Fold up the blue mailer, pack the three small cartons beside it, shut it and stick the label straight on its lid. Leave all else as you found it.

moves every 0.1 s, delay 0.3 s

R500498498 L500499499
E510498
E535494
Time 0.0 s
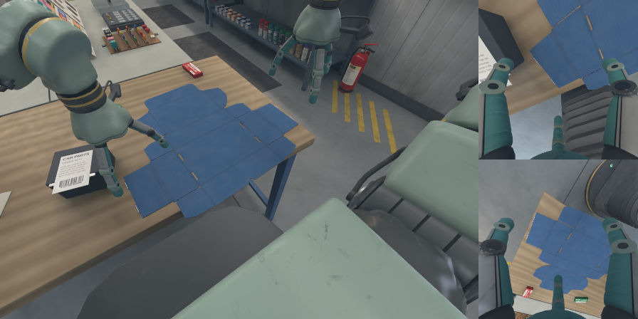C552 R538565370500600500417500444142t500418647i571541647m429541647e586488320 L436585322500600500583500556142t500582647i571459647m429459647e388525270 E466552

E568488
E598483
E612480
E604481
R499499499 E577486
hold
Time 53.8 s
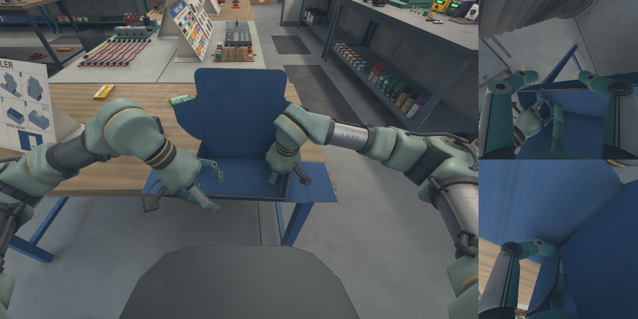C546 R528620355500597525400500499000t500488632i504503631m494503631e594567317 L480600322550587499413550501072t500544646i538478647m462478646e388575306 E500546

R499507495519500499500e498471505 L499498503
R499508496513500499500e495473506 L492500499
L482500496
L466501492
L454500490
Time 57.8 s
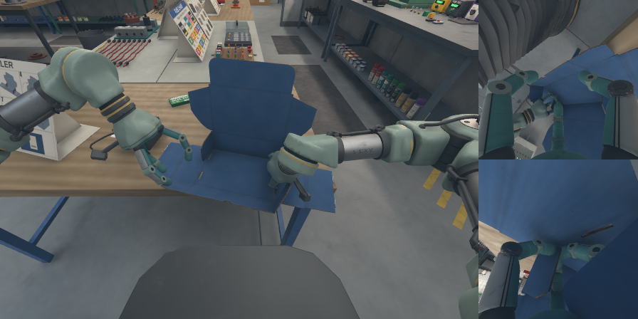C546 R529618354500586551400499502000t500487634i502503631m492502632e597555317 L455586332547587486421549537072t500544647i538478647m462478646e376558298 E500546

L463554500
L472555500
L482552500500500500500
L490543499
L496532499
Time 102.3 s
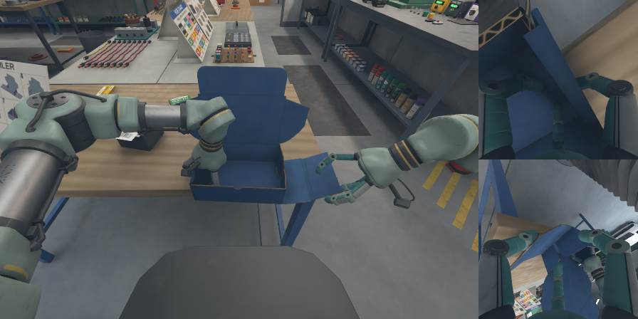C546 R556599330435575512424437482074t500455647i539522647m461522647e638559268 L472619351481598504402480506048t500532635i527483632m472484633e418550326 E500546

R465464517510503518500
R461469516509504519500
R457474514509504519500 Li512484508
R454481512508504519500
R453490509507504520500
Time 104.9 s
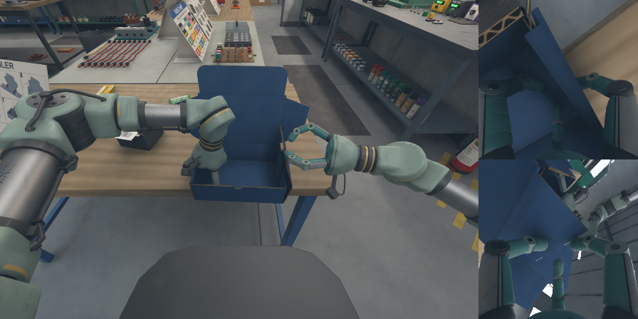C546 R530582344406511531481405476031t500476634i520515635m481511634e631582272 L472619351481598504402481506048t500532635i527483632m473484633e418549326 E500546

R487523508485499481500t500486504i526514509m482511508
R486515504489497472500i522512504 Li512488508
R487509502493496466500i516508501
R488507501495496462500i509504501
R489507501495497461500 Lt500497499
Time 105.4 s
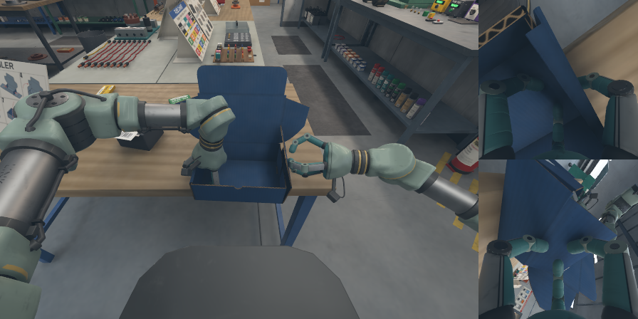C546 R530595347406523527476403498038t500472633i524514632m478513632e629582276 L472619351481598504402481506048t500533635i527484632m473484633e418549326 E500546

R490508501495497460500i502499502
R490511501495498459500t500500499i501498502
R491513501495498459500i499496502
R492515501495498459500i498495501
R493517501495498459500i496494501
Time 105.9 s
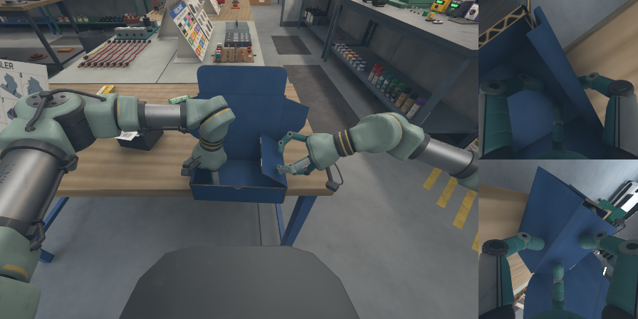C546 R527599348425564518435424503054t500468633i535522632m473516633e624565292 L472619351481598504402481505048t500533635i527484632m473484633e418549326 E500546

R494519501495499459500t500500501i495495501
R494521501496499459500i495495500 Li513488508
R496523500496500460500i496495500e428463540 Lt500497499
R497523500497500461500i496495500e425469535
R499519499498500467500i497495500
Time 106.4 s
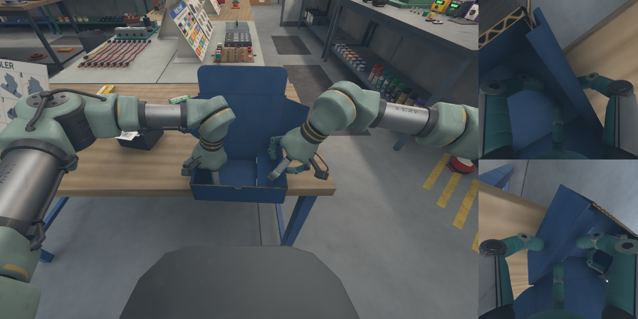C546 R525605348467594511406466505051t500468632i532519633m473516633e607549311 L473619351481598504402481505048t500532635i527484632m473484633e418549326 E500546

R500514500499500474500t500500499
R501508499499500484500 Li513489508
Ri500498500
Ri501499500
hold
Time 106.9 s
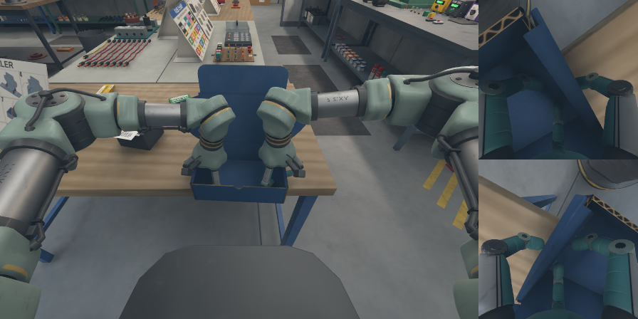C546 R525613348511599506401510506046t500468633i526515633m473516633e582538323 L473619350481598504402481505048t500532635i528483632m473484633e419549326 E500546

Ri502499500 Li513490508
Ri503499500
R501501500500499500500t500504501i497497501m504498500 Lt500498499
Rt500504500i497498501m504497500
R502501499t500504500m504497500 Li513490508
R503501499t500501500i496497500m504497500
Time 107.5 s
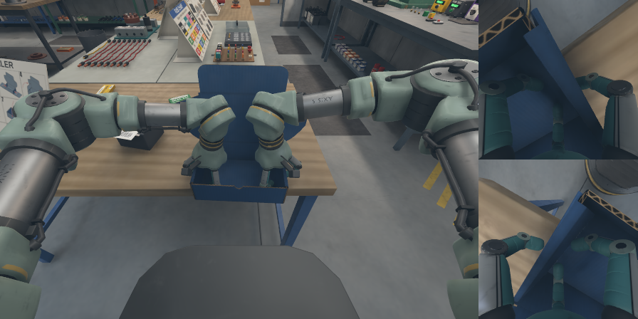C546 R526614348521598506402521506046t500468632i526515632m473516633e578537324 L473619350481598504402481505048t500532635i528483632m473484633e419549326 E500546

R504501499m504497500 Li513491508
R504501499i496496500m505497500
R505501499
R506501499i496495499m505496499
R506501499m505495499 Lt500499499i514491508
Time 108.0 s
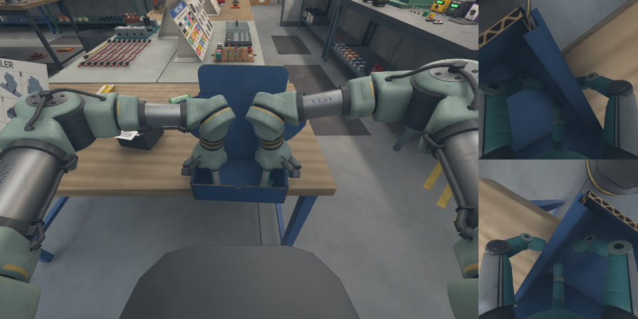C546 R526614348521598506402521505040t500471633i523516633m477514633e578537324 L473619350481598504402481505048t500532635i528483632m473484633e419549326 E500546

R507502499i496495499 Li514492508
Rm505495499
R506502499
R506503499i496494500m505494499 Li513494508
Ri496494499 Li513495508
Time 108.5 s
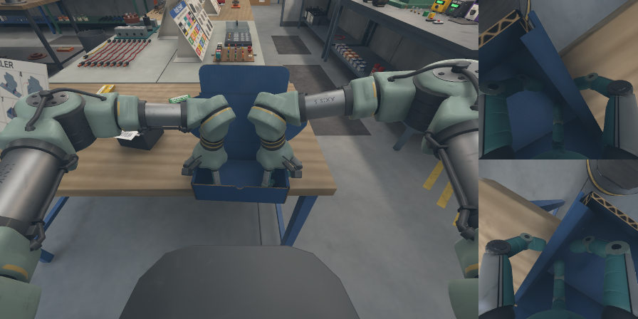C546 R527614348521598506402521505037t500471633i522515633m480514634e579536324 L473618350481598504402481505048t500531635i528482632m473484633e419549326 E500546

R506504499
R507505499i495493499m505493498 Lt500500499i514496508
hold
R507506499m501496499 Li513497508
Ri496493499m500496499 Lt500501499i513498508
R505506499i496493499
R504506499i496493499 Li513498508
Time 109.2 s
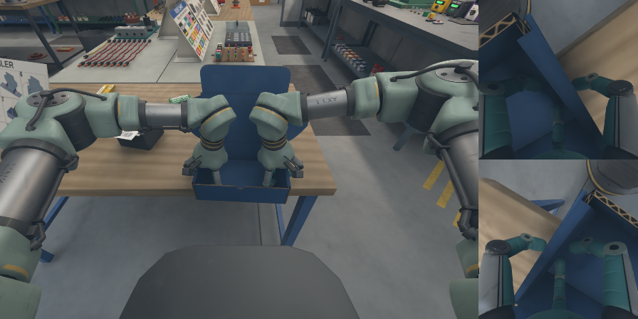C546 R527614348521598507402521505034t500471633i519515634m483514634e580537324 L474618350481598504402481505048t500531634i528481633m473484633e419549326 E500546

R504506499 Li512498508
R505506499
R505506499i497493500m500497500
Rt500497500 Li512498508
Ri497493500 Li512499507
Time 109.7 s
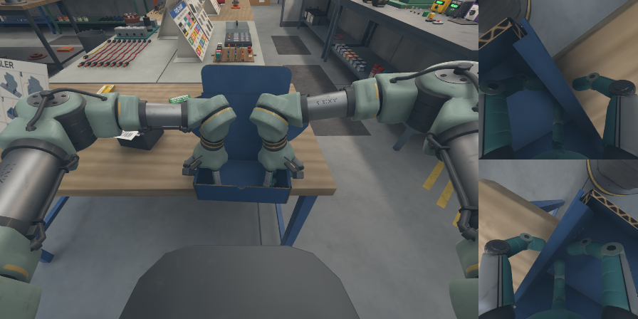C546 R528615348521598506402521505032t500471633i516514633m483513633e580537324 L474618351481598504402481505049t500532633i528483633m473484633e419549326 E500546

R505505500m499498500
Ri497492499
Ri502494499
Rt500506498i494490495m507493496 Li511499507
Rt500512495i487486489m514489491
Rt500516493i482483484m519486486 Li511500507
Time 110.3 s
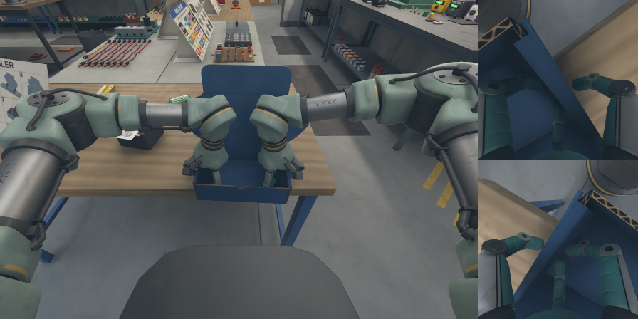C546 R528615348521598506402521505033t500468633i513514633m482513632e580537324 L474618351481598504402481505048t500532633i528483633m473484633e419549326 E500546

R504503499t500513494m516487487
Rt500515493i487486490m514487490
Ri488488491
R499501499t500512495i487490491m514492492 Li510498507
Rt500511495i485491490m515493491
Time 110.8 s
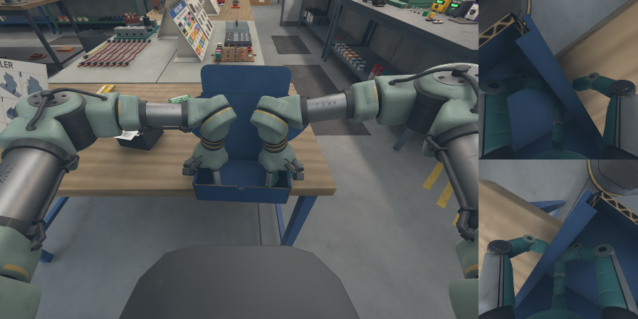C546 R528616347521597506402521505012t500476630i505506626m492506627e579538324 L473618350481598504402481505048t500532633i529484633m473484633e419549326 E500546

Rt500512494m516493489 Li509496506
Rt500513493i484491488
R499503499t500514493m517492488 Li509496506
Ri484491487
Rt500514492 Li509495506
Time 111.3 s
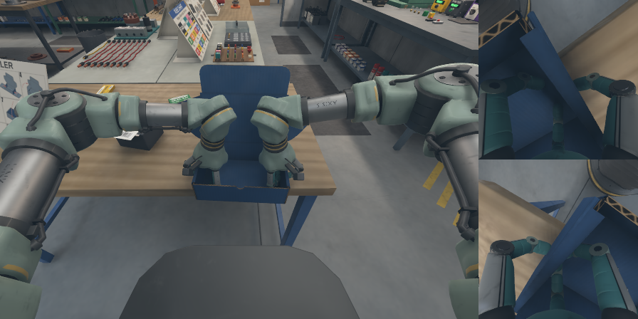C546 R528616348521598506402521505006t500480630i504502629m492502629e580538324 L473618350481598504402481505048t500532633i529485633m473484633e419549326 E500546

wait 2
R499504499t500513492i485492488m515494489
R499505499t500512493i486492489m514494490 Li509495507
R499506499t500511493i487493490m513495491
R499507499t500511494i488493491m512495492 Li508495507
R499508499t500510494
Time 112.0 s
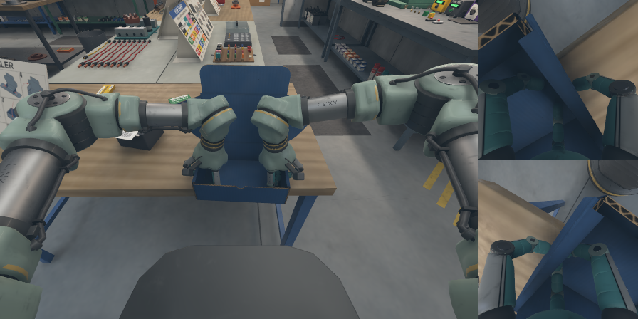C546 R528616348521598506402521505006t500479631i504502629m492502630e580538324 L473619350481598504402481505048t500532633i528485632m473484633e419549326 E500546

R499509499t500510495i489493492m512495493 Li508494507
R499509499m511495493
R499510499i489494492
R499510499
R499510499
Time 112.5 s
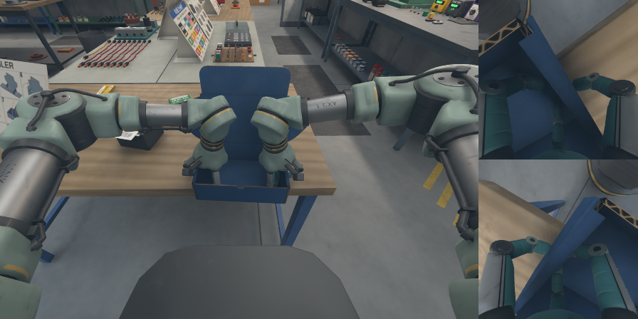C546 R528617348521597507402521505006t500479630i504502630m492502630e580538324 L473619351481598504402481505048t500532633i528484632m473484633e419549326 E500546

Rt500509496
hold
hold
Li509494507
hold
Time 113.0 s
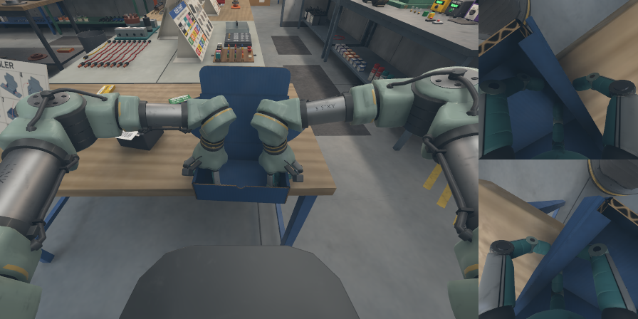C546 R528618348521597507402521505006t500479630i504502630m492502630e579539325 L473619351481598504402481506048t500532633i528484632m473484633e419549326 E500546

hold
R499501498 L498497500503500501500
R499498498 L500487500504501501500i509493507
R499498496 L500486498505501501500
R499498493m511495492 L501489494i507495504
R499498491 L500493491i502498501
R499499489 L500496491i496503497
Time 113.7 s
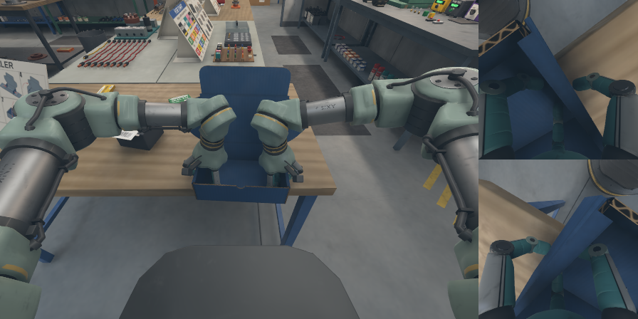C546 R528618348521597506402521505006t500479630i503503630m492503630e580539324 L473618351481598505402480505049t500532633i529483635m473484633e418548326 E500546

L499497493i493505495
Lt500500501i493505495
L500499498t500499500i495503496
hold
hold
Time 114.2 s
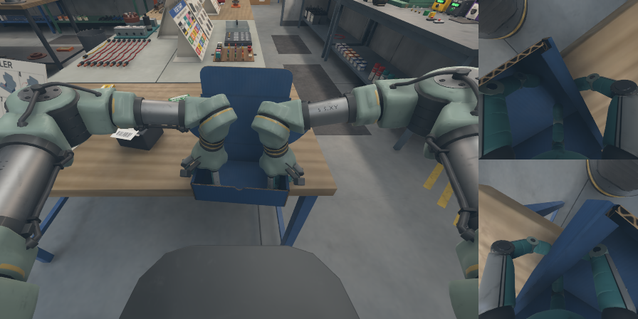C546 R528618345521598506402521505006t500480630i503503631m492503631e581539323 L473615348480598508402480506052t500532633i534480637m473484633e418546325 E500546

hold
B502500500
Lt500501500 B509502500
B520504500
B531506500
L498501503499500500500t500499500 B540507501
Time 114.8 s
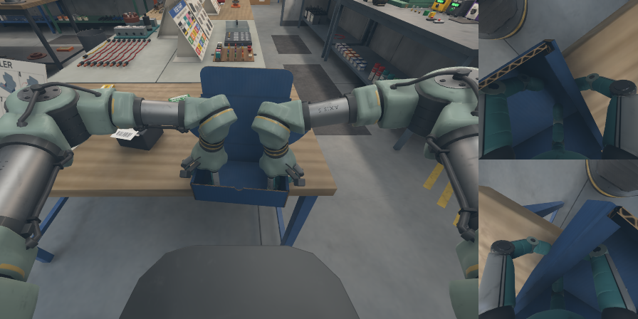C546 R528618344521598506402520505006t500480630i503503631m492503631e581539323 L473615348480598509402480505047t500532633i527484632m473484633e418546325 E500546

B546509501
Rt500508496 B550510501
B552510500
B551509501
B548509501
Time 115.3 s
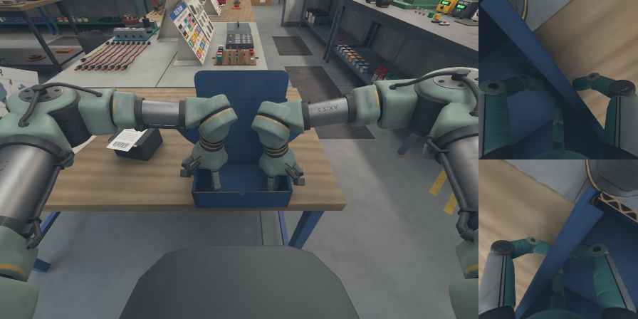C546 R528618345521598506402520505006t500480631i504503631m493503631e581539324 L473615348480598508402479506048t500532633i527484632m473484633e418546325 E500546

B542508501
B534507500
B524504500
L501498497 B513502500
hold
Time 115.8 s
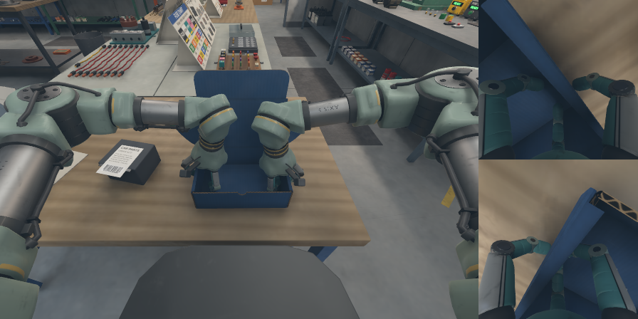C546 R528618344521598506402521505006t500480631i504503631m493503631e581539322 L473615347480598508402479506048t500532633i527484632m473484633e418546324 E500546

Lt500499499
hold
hold
hold
hold
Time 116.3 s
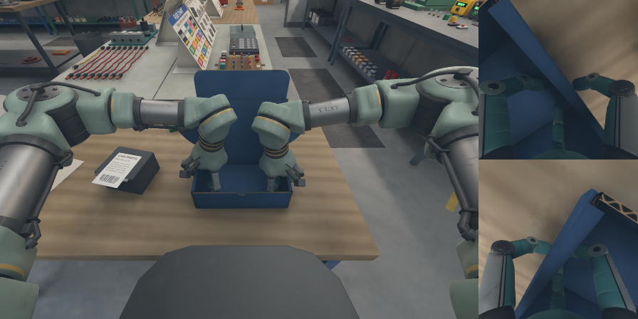C546 R528618344521598506402521505006t500480631i503503631m493503631e581539322 L473615347480598508402479506048t500532633i527484632m473484633e418546324 E500546

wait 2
R500498499t500506497i492495494m508496494 L500498499t500501501i501500500m499500500
R499497499t500502499i498498498m503499498 L501498499i501500501
Rt500499500i501500500m499500500 L501497499t500501502
R498497499t500498500i502501500m498501500 L502497499t500500501
R498496499t500497500i503502500m497502500 L502496499
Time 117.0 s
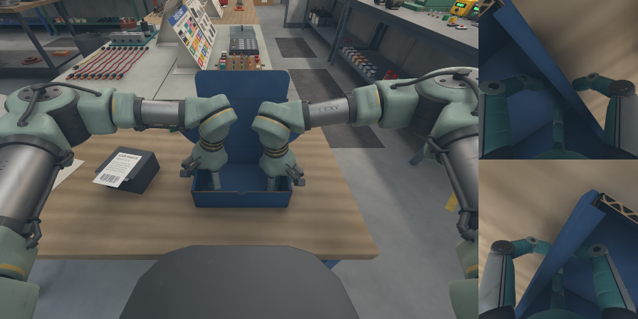C546 R528618344521598506402520505006t500480631i503503631m493503631e581539323 L473615348480598508402479506047t500532632i528484632m473484633e418546325 E500546

R498495499t500496500i504503500m496503500 L502495499
R498490499t500488502i518510501m486509501 L501491499t500499499
R499484499t500484507i521511501m483511501 L500484499
R500471499t500487507i518509501 L500472499
R500459498t500496503i510505501 L499460498
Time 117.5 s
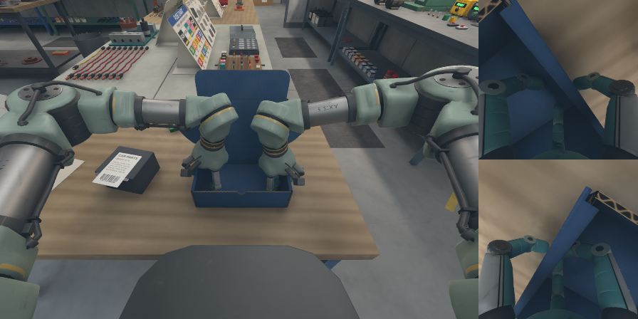C546 R528617344521598506402521505014t500475632i507505631m489505632e580538323 L474614348480598508402479506049t500533634i529484633m472484633e419546325 E500546

R501448497501500502500t500504498 L498450497500500498500
R502442494501500505500t500507495 L495445494500500496500
R504439489502500510500 L489444489501500490500
R506441484503500514500 L483446484502500486500
R506449483503500515500 L481455483502500484500
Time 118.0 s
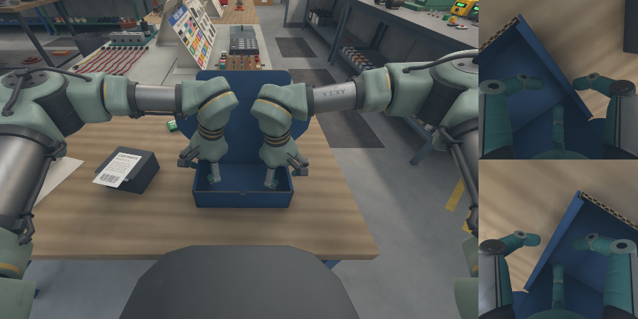C546 R528607344521598506402520505051t500462637i527516633m473516633e581531322 L474604347480598508402480506049t500532633i529484633m472484633e418539324 E500546

R505461485503500514500 L482466485502500486500
R503476490 L488480490501500490500
R502488495
R501495498 L498496498
hold
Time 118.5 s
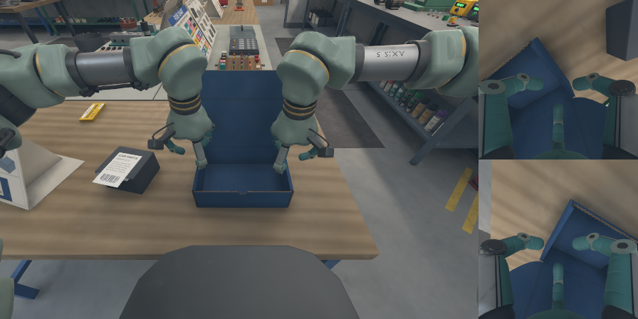C546 R529586340505599510400504505048t500468633i528516633m472516633e593523314 L469585343496599510400495505049t500532633i528484633m472484633e404532318 E500546

hold
hold
hold
hold
R500498498 L500499498
hold
